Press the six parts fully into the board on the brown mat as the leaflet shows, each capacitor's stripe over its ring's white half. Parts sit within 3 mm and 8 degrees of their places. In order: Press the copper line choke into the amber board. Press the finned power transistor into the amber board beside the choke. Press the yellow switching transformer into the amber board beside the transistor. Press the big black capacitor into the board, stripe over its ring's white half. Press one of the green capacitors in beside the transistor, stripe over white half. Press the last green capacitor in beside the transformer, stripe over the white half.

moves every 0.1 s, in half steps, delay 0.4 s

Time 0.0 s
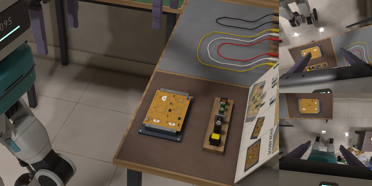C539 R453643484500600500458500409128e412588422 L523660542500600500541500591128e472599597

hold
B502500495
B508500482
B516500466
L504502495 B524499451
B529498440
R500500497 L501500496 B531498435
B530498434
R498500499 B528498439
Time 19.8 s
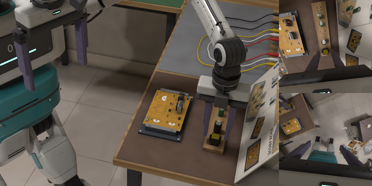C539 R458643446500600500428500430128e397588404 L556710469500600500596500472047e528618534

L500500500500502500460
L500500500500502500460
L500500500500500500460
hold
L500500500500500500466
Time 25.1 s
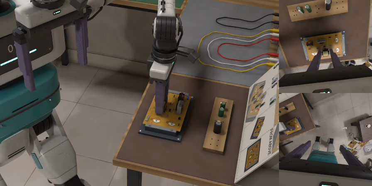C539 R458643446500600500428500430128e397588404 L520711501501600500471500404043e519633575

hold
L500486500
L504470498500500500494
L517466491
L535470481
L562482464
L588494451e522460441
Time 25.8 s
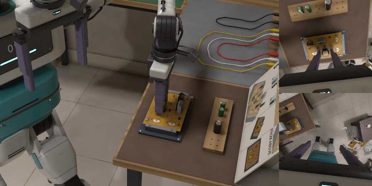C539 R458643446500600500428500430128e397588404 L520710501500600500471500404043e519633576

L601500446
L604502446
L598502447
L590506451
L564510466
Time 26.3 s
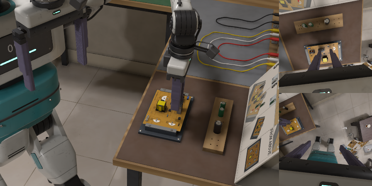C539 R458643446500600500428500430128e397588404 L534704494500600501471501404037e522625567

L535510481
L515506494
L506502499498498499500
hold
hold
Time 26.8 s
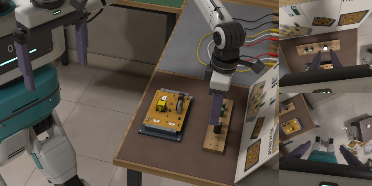C539 R458643446500600500428500430128e397588404 L558705481499600501471501404037e527620547

hold
hold
L500520500
L500538500500502500500e501498488
L500540500e499492484
L500530500e501496488
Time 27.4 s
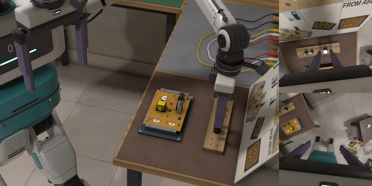C539 R458643446500600500428500430128e397588404 L560706480500600500472500404037e528620546

L500516500
L500506500
hold
L500500500500500500463
hold
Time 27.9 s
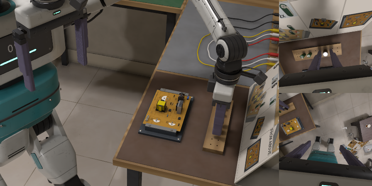C539 R458643446500600500428500430128e397588404 L560713480500600500471500404037e528620543

hold
hold
hold
hold
hold
hold
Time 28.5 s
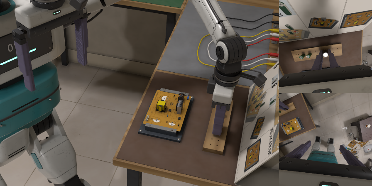C539 R458643446500600500428500430128e397588404 L560714480500600500471500404021e528620543

L500484500
L498464503500496500500
L486444512500482500500
L471436528500464500500
L450454550500436500500
L431482568502412501500
L422496576500400503500
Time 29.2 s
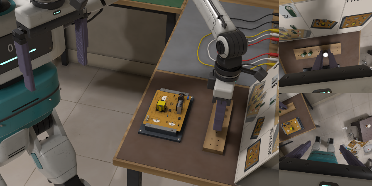C539 R458643446500600500428500430128e397588404 L559709480500600500474500404020e528619544

L420500575500398503500
L424502573502404501500
L429502569503410502500
L440508560503422502500
L453520545503440502500e489660534
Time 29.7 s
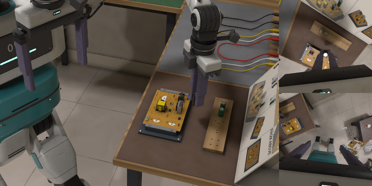C539 R458643446500600500428500430128e397588404 L543701496501600499545499411020e521617564

L463528535503454502500e486658515
L478530526503472502500e484594505
L492526514503488500500e488530506
L498516506e495504504
L499506502
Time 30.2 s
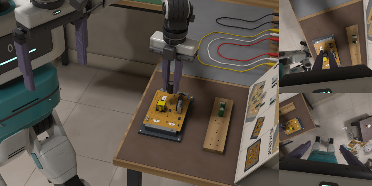C539 R458643446500600500428500430128e397588404 L526703511500600499593499462020e514647584

hold
hold
L500508500
L501514498
L501516498
L500516500e496498505
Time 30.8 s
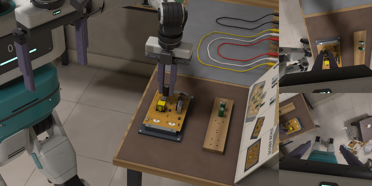C539 R458643446500600500428500430128e397588404 L524708514500600500596500471020e512659585

L500518500e495496506
L500522500e495500506
L500528500e495504506
L500530500
L500526500
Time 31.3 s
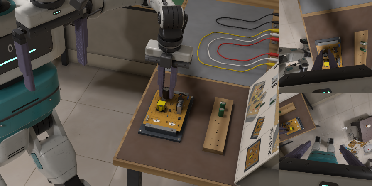C539 R458643446500600500428500430128e397588404 L525711514501600500596499471020e511660585

L500522500
L500512500
L500500500
L500496500
hold
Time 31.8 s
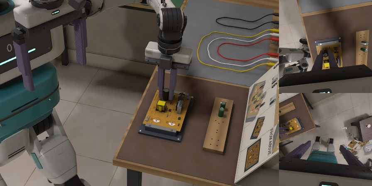C539 R457643446500600500428500430128e397588404 L525712514501600500596499471020e511658586

hold
hold
L500496500500498500512
hold
hold
hold
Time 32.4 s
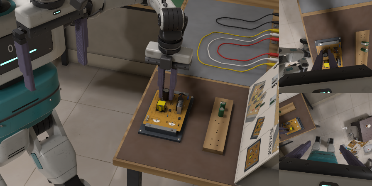C539 R458643446500600500428500430128e397588404 L525712514500600500596500471020e511659586

hold
hold
hold
hold
hold
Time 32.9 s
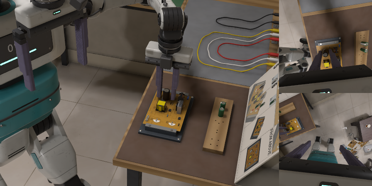C539 R458643446500600500428500430128e397588404 L525711514500600500596500472032e511659586

L500486500
L500472500
L500464500
L504462498
L524476495
L544492491
L572500485
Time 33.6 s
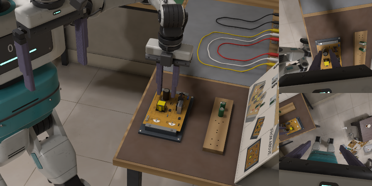C539 R458643446500600500428500430128e397588404 L525708514500600500596500472032e511657586

L596500480
L607500478e522388449
L609502475e524420438
L605510474
L593518478
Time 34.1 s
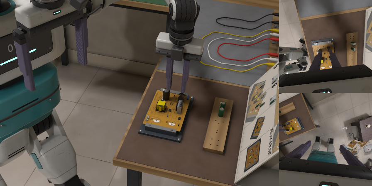C539 R458643446500600500428500430128e397588404 L534703512500600500596500472032e515643583

L564520486498500499500
L536518492
L515512497
hold
hold
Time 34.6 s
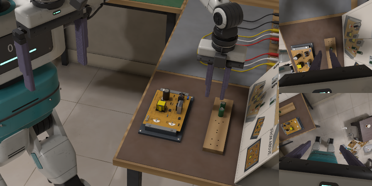C539 R458643446500600500428500430128e397588404 L562705505500600501596501472032e522621566

hold
hold
L500516500
L500530500
L499532502
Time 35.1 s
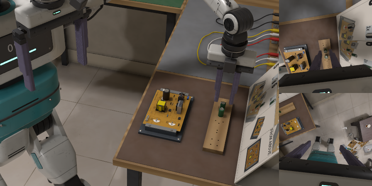C539 R458643446500600500428500430128e397588404 L567708504500600500596500472032e523621562

L500524500
L500514500
hold
hold
L500500500500502500468
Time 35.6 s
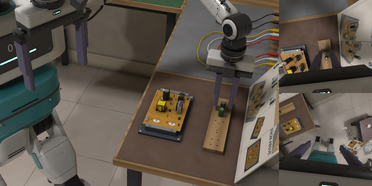C539 R458643446500600500428500430128e397588404 L567712504500600500596500472032e524622562

hold
L500500500500500500500
hold
hold
hold
hold
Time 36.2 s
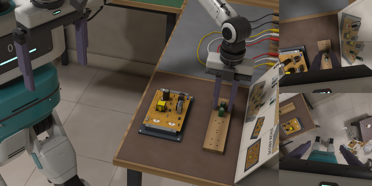C539 R458643446500600500428500430128e397588404 L567714504500600500596500471032e524623561

hold
L500486500
L498470499500498500500
L489448494500488500500
L476436489500472500500
L451452478500446500500
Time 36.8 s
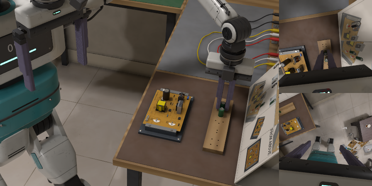C539 R458643446500600500428500430128e397588404 L567714504500600500596500471014e524623561

L431478468502422501500
L421494462502410501500
L418498460499406502500
L418500460499404502500
L418504460499404502500
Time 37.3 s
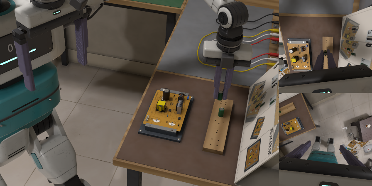C539 R458643446500600500428500430128e397588404 L561702502501600500600499494014e522618564

L422518463499408502500
L430530467499418502500
L453530476499444502500
L474524488497468500500
L489514494497486500500
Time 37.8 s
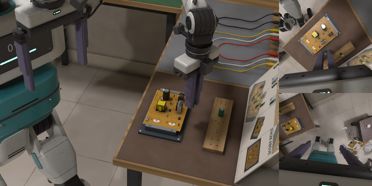C539 R458643446500600500428500430128e397588404 L539701491501600501568499573014e519608558

L498504499
hold
hold
L502506501
L502514501
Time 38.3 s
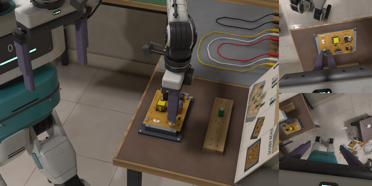C539 R458643446500600500428500430128e397588404 L527708485500600500529500596014e519603550

L500518500
L500516500
L500518500
L500522500
L500526500
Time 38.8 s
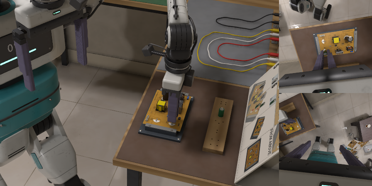C539 R458643446500600500428500430128e397588404 L528709485500600500529500596014e519604550

L502526501
hold
hold
L500510500
L500498500
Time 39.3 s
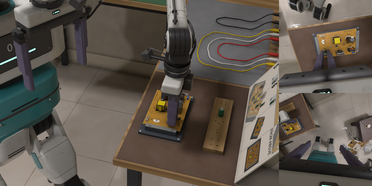C539 R457643446500600500428500430128e397588404 L528712485501600500529500596014e520605548

L500496500
hold
hold
hold
L500496500500500500512
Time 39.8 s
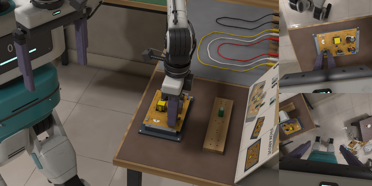C539 R458643446500600500428500430128e397588404 L528712485500600500529500596014e520605549

hold
hold
hold
hold
hold
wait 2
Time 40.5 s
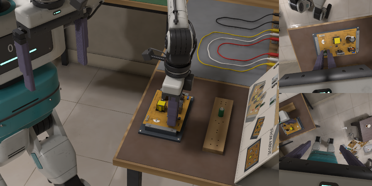C539 R458643446500600500428500430128e397588404 L528712485500600500529500596024e520605549

L500484500
L502470501500500500505
L504466501
L512470504
L543482513
L573496523
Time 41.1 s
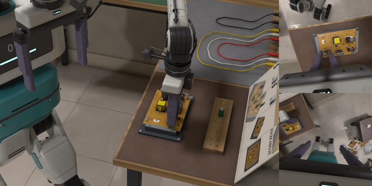C539 R458643446500600500428500430128e397588404 L528710485500600500529500596026e519604550

L596502533
L609502535
L607506534
L597512531
L569516522501498498500
